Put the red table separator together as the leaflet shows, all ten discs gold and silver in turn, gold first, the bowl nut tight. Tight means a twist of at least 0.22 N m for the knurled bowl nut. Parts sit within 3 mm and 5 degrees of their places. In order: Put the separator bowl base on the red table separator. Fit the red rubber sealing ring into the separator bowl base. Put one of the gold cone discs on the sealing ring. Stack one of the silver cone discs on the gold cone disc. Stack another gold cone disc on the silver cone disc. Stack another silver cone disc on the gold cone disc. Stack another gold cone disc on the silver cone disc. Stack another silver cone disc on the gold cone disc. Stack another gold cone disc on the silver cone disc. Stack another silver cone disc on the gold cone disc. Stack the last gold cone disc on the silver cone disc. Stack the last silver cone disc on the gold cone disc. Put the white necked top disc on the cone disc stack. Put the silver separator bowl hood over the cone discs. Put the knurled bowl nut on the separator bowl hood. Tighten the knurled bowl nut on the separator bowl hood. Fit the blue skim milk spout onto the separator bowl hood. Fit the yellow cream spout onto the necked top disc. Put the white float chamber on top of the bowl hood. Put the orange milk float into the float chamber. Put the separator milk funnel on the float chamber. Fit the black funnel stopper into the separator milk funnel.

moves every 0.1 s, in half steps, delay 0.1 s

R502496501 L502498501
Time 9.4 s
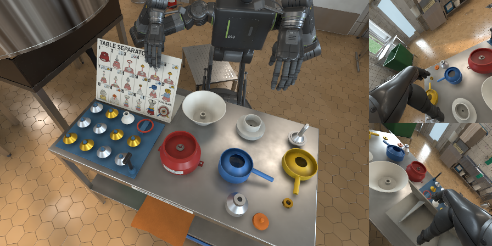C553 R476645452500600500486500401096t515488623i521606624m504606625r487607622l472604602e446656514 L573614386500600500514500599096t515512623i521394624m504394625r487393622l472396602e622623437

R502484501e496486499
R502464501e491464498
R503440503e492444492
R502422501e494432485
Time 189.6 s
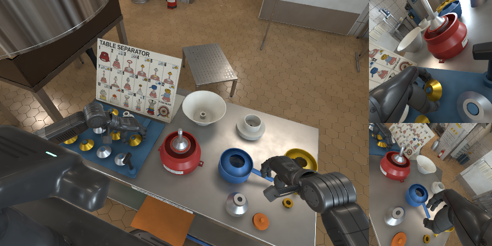C553 R565655312500600501488499599026t515526624i524567625m507567625r490541566l479540559e582611212 L448697377500600500407500463055t515488625i523418625m506418626r490460566l479461560e357658334

hold
hold
hold
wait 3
L500478500
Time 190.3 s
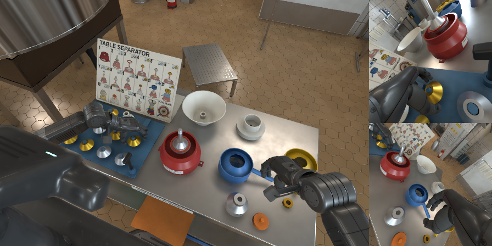C553 R565655312500600501488499599026t515526624i524567625m507567625r490541566l479540559e582611212 L448697377500600500407500463068t515495625i524412625m506412626r490460566l479461560e357658334

L500458500
L498450501
L497458499
L498472501
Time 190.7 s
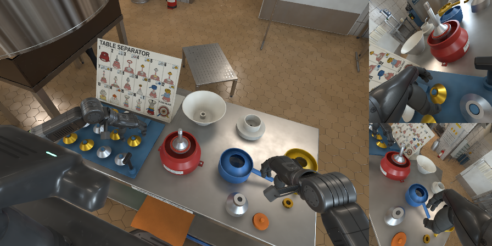C553 R565655312500600501488499599026t515526624i524567625m507567625r490541566l479540559e582611212 L448690377500600500407500463068t515495625i524412625m506412626r490460566l479461560e357656336

hold
hold
hold
L500512500
L500526500
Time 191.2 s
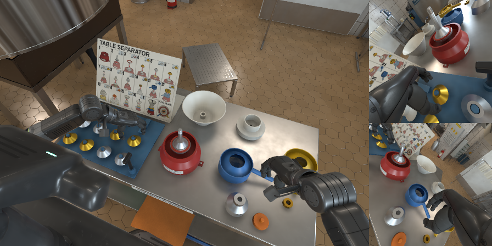C553 R565655312500600501488499599026t515526624i524567625m507567625r490541566l479540559e582611212 L448687378500600500407500462068t515495625i524412625m506412626r490460566l479461560e357655336

L500534500
L498536501
L497532499
L499526498
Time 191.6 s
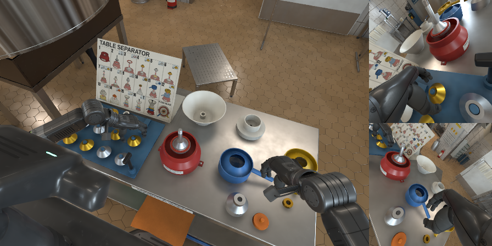C553 R565655312500600501488499599026t515526624i524567625m507567625r490541566l479540559e582611212 L448693378500600500407500463068t515495625i524412625m506412626r490460566l479461560e357657335

L500514500
hold
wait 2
Lt500496500i500505500m500505500
hold
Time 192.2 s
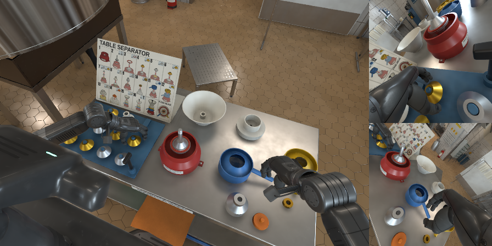C553 R565655312500600501488499599026t515526624i524567625m507567625r490541566l479540559e582611212 L448697378500600500407500463068t515495625i524412625m506412626r490460566l479461560e357658334

Li500505500m500505500
Lt500497500i500503500m500503500
Lt500497500
Lt500497500
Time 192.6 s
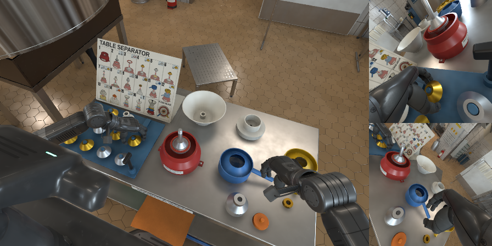C553 R565655312500600501488499599026t515526624i524567625m507567625r490541566l479540559e582611212 L448697378500600500407500463058t515491625i523418625m506417626r490460566l479461560e357658334

Li500502500m500502500r500500499l500500499
Li500501500m500501500l499500500
Lt500498500i500501500m500502500
Lt500499500i500499500m500499500
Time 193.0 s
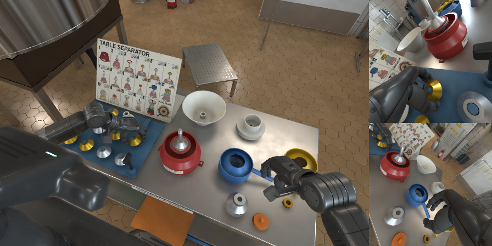C553 R565655312500600501488499599026t515526624i524567625m507567625r490541566l479540559e582611212 L448697378500600500407500463054t515489625i523419625m506419626r490460566l479461559e357658334

Ll501500500
Lr500500501
hold
hold
Lt500506500i500494500m500494500
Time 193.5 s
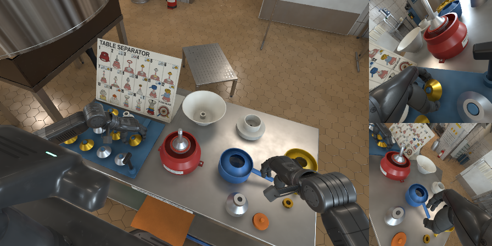C553 R565655312500600501488499599026t515526624i524567625m507567625r490541566l479540559e582611212 L448697378500600500407500463054t515488625i523419625m506418626r490460566l479461560e357658334

Lt500508500i500493500m500493500
hold
hold
hold
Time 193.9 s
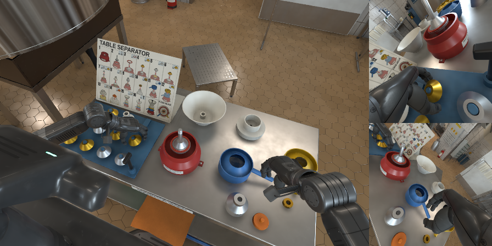C553 R565655312500600501488499599026t515526624i524567625m507567625r490541566l479540559e582611212 L448697378500600500407500463068t515495625i524412625m506412626r490460566l479461560e357658334

hold
hold
L498478501
L498458501
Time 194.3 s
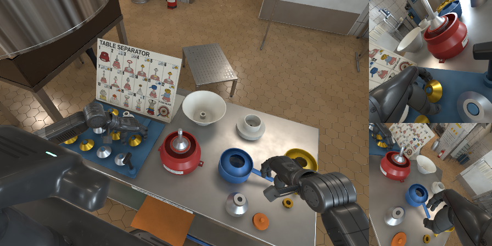C553 R565655312500600501488499599026t515526624i524567625m507567625r490541566l479540559e582611212 L448697378500600500407500463069t515496625i524412625m506412626r490460566l479461560e357658334

L498450501
L499458498
L500474500
L500490500
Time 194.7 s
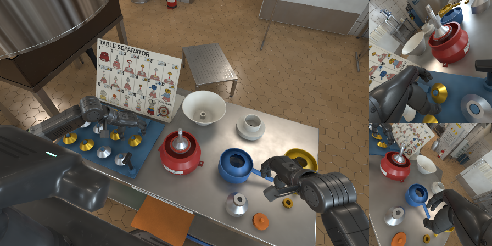C553 R565655312500600501488499599026t515526624i524567625m507567625r490541566l479540559e582611212 L448688378500600500407500462069t515496625i524412625m506412626r490460566l479461560e357655336

hold
hold
L496498500500504500500t500496500i500506500m500505500
L493496499500508500500t500490500i500511500m500511500
L489492500500514500500t500489500i500511500m500511500
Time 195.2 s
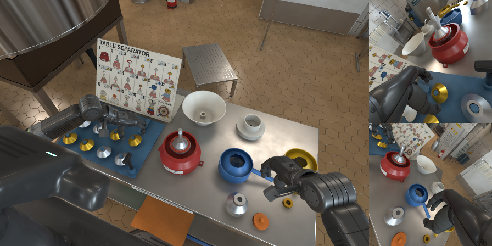C553 R565655312500600501488499599026t515526624i524567625m507567625r490541566l479540559e582611212 L448687377500600500407500464063t515493625i524415625m506415626r490460566l479461560e357655336

L487490499500520500500t500491500i500505500m500505500
L486490497500520500500t500498500i500503500m500503500
L488492497500516500500t499498500
L493494499500512500500t500499499i500502500m500503499r500500499l500500499
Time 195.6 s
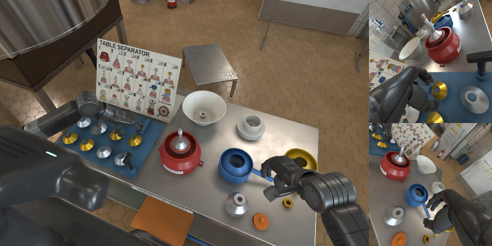C553 R565655312500600501488499599026t515526624i524567625m507567625r490541566l479540559e582611212 L445685377500600500403500477045t515484625i523424625m506423626r490460566l479461560e355652337

L496496500500508500500t500498500i501500500m500500499l500500501
L497500499t500499500i500499500l500500501
L497502499m500499500
L498504501
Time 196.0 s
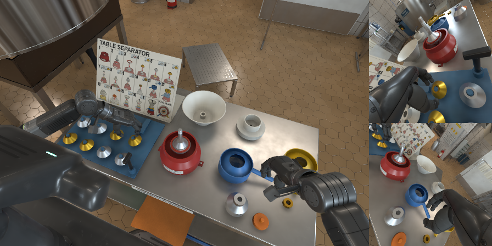C553 R565655312500600501488499599026t515526624i524567625m507567625r490541566l479540559e582611212 L445685377500600500402500481043t515482625i524424625m506424625r490460566l479461560e355652337

hold
Li500501500l500500499
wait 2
L499506498r500500501
L499514498
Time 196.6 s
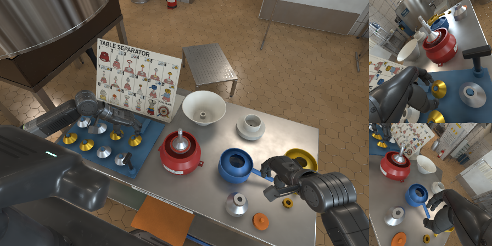C553 R565655312500600501488499599026t515526624i524567625m507567625r490541566l479540559e582611212 L444686377500600500402500481043t515482625i524425625m506424625r490460565l479461559e355652337

L500518500
L500516500
L500516500
L498516501
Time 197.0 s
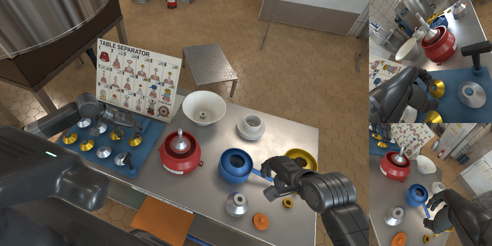C553 R565655312500600501488499599026t515526624i524567625m507567625r490541566l479540559e582611212 L445689377500600500402500481043t515482625i524425625m506424625r490460566l479461559e355653336

L503514501
L507510501
L512504503
L515500505
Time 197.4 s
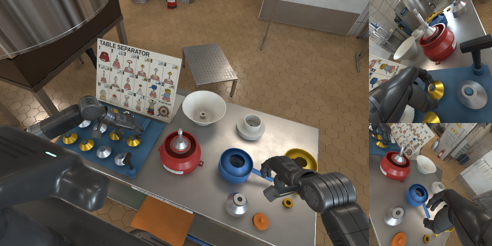C553 R565655312500600501488499599026t515526624i524567625m507567625r490541566l479540559e582611212 L445692377500600500402500481043t515482625i524425625m506424625r490460566l479461559e356654336

L517498504
L514496503
L512488503
L510480502
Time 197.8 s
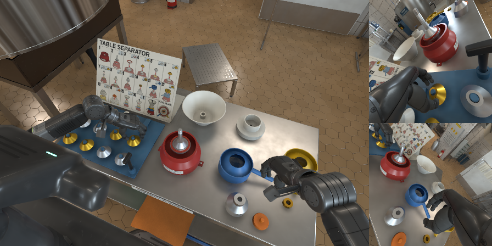C553 R565655312500600501488499599026t515526624i524567625m507567625r490541566l479540559e582611212 L449692378500600500402500481043t515482625i524425625m506424625r490460566l479461559e359656337

L504472500
L500470500
L498480501
L500490500
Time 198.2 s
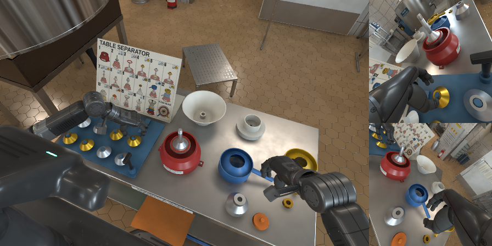C553 R565655312500600501488499599026t515526624i524567625m507567625r490541566l479540559e582611212 L450687378500600500402500481043t515482625i524425625m506424625r490460566l479461559e360654339

hold
hold
L496500500500496500500t500503500i500497500m500498500
L494498501500490500500t500508500i500491500m500492500
